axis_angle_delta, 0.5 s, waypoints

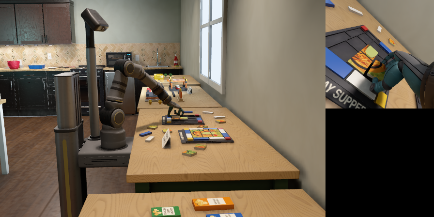R 411 314 32, 1 11 -99, 100 -5 0, 28, tips 12 12 91, 13 68 91, 5 37 53. Base. Camera 256 -1680 476, 4 98 -19, 100 -4 -1

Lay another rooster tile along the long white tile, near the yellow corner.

position: 0.0 0.1 -1.2; rotation: -0.90 0.01 -0.43 1.2; gripper: 1.3; thumb: 0.0 0.5 -0.1; index: 0.1 -0.6 -0.1; middle: 0.0 0.0 0.0
base: 0.0 0.0 0.0
